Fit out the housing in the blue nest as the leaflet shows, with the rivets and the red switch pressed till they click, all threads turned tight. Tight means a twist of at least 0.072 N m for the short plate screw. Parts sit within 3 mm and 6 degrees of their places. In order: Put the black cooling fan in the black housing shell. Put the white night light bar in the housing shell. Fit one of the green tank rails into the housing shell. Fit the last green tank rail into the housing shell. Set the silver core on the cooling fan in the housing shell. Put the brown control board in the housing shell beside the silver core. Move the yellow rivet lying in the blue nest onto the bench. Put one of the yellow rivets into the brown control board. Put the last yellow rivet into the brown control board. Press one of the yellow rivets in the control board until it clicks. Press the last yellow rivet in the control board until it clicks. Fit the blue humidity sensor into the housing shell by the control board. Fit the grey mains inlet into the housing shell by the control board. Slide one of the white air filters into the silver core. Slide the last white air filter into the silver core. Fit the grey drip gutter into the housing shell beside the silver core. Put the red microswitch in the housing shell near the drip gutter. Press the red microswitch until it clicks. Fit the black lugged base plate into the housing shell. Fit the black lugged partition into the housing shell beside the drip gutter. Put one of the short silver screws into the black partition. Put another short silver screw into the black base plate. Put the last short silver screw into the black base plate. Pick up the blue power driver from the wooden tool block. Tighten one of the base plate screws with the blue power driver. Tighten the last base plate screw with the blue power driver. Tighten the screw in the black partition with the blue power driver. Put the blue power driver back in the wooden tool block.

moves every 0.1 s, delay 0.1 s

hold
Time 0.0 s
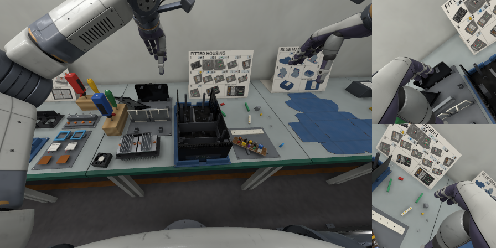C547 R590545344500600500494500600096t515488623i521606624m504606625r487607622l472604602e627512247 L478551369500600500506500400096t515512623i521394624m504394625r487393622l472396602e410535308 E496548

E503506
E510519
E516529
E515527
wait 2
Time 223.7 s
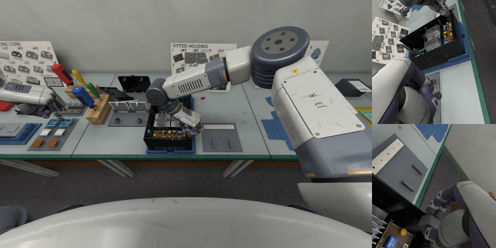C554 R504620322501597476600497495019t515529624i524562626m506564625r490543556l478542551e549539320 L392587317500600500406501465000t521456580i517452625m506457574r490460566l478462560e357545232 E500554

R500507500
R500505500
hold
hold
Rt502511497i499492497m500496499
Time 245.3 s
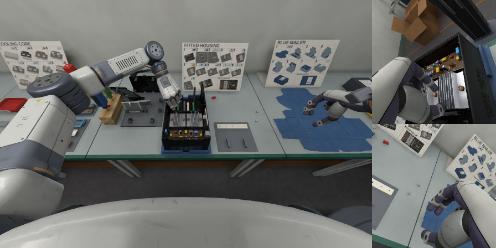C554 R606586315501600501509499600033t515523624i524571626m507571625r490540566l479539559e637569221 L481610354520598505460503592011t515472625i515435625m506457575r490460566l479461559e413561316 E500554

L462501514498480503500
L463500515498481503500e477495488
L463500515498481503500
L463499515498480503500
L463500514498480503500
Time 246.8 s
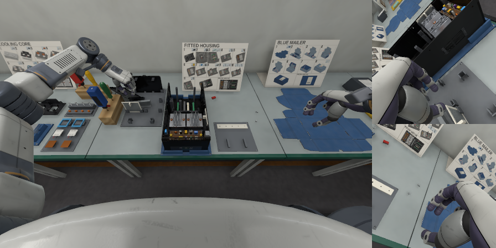C554 R606586315501600501509499600033t515523624i524571626m507571625r490540566l479539559e637569221 L427610375502600502401501516011t515472625i515435625m506457575r490460566l479461559e389559303 E500554

L486530506499493501500
L495527502
L500516500
hold
L500500500
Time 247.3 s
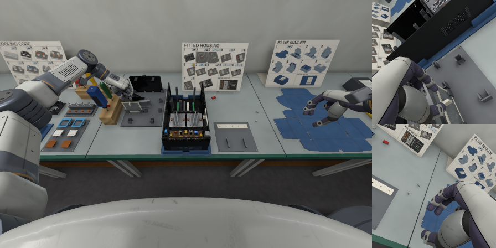C554 R606586315501600501509499600033t515523624i524571626m507571625r490540566l479539559e637569221 L418622378500600500400500501011t515472625i515435625m506457575r490460566l479461559e390564303 E500554

hold
hold
L500509501501499500500
L500517501503499500500e498505498
L500521501e500507498
L500517501502499500500e500506499
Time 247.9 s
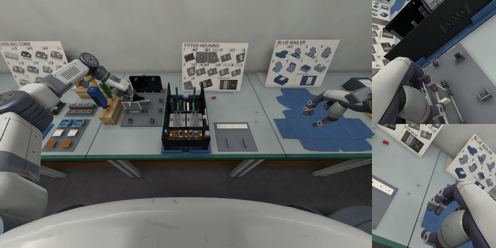C554 R606586315501600501509499600033t515523624i524571626m507571625r490540566l479539559e637569221 L418626379500600502400500500011t515472625i515435625m506457575r490460566l479461559e390565303 E500554

L500515500e501507500
L500513500e502506501
L500508500
hold
hold
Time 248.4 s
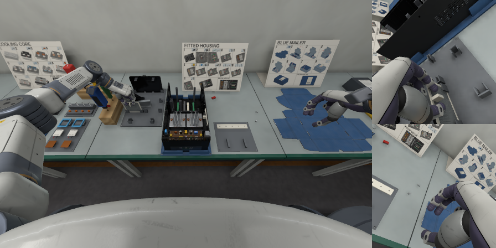C554 R606586315501600501509499600033t515523624i524571626m507571625r490540566l479539559e637569221 L418633379500600503400500499011t515472625i515435625m506457575r490460566l479461559e391568303 E500554

hold
Lt500493500i500504500
hold
Lt500494500i500505500
Lt500494500i500505500
Lt500495500i500505500
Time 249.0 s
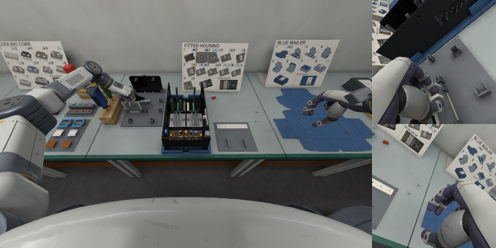C554 R606586315501600501509499600033t515523624i524571626m507571625r490540566l479539559e637569221 L418633379500600503400500499002t515465625i516440625m506457574r490460566l479461559e391568302 E500554

Lt500495500i501505500
Lt500494500i501505500
Lt500496499i500503499
L500501500t501492497i501507497m500500498r500500498l500499499
Lm500500497r500500497l501500497
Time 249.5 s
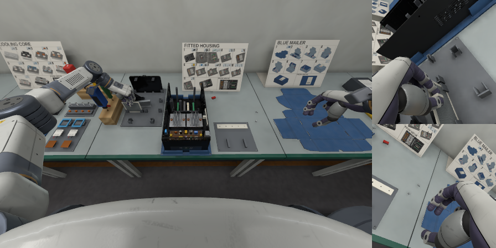C554 R606586315501600501509499600033t515523624i524571626m507571625r490540566l479539559e637569221 L418633379500600503400500499000t515461625i516444626m506457574r490460566l479461559e391568303 E500554

Lt501492497i502508497m500500497l501500497
Li501508498m500500497r500500497l501500497
L500498500m500500497r500500497
L500494500
L500488500m500500497r500499498l500499499
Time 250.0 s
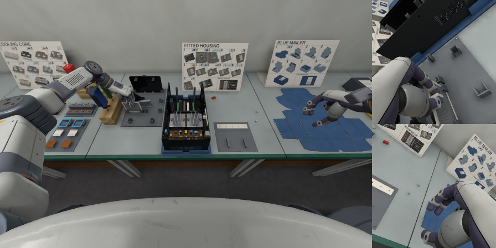C554 R606586315501600501509499600033t515523624i524571626m507571625r490540566l479539559e637569221 L418633379500600503400500499000t515461625i516444626m506457569r490460561l479461555e391568303 E500554

L500482500
L500478500
L500476501m500499498r499499499l500499499
L500481500
L500490500
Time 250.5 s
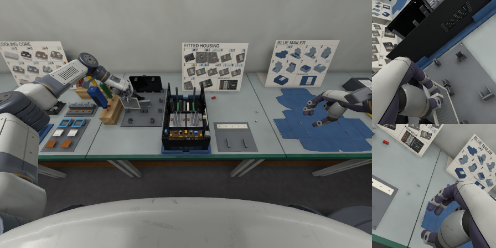C554 R606586315501600501509499600033t515523624i524571626m507571625r490540566l479539559e637569221 L418623379500600503400500499000t515461625i516444626m506456566r490458559l479459554e389565302 E500554

hold
hold
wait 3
L501501500
hold
hold
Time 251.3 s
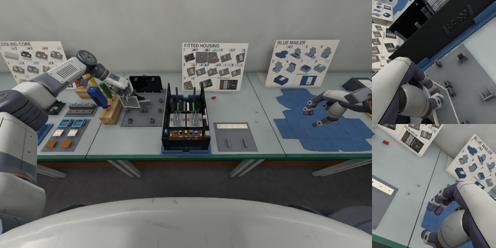C554 R606586315501600501509499600033t515523624i524571626m507571625r490540566l479539559e637569221 L418622379500600503400500499000t515461625i516444626m506455566r490458559l478459553e389564302 E500554

hold
L501487499
L503475498500498500500e493487497
L511469495500492500500e484482487
L520473490500485500500
L526477486500481499500
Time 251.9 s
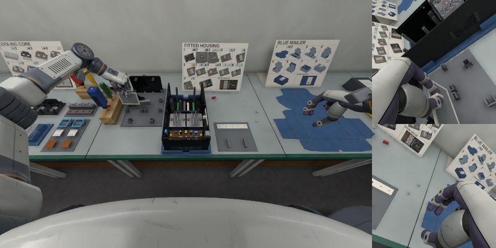C554 R606586315501600500509499600033t515523624i524571626m507571625r490540566l479539559e637569221 L421613378500600503400500492000t515461625i516444626m506455566r490458559l478459553e386559300 E500554

L527479485500480499500
L527482485500479499500
L528482486500479500500
L528482486500479500500
L528482486500480500500
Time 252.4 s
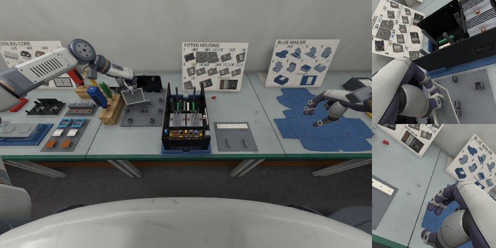C554 R606585315501600501509499600033t515523624i524571626m507571625r490540566l479539559e637569222 L435603371498600503409500459000t515461625i516444626m506455566r490458559l478459553e376554290 E500554

L527484486500480499500
L528486486500480499500e497484495
L527488486500479499500
L527490486500479500500
L528492486500479500500
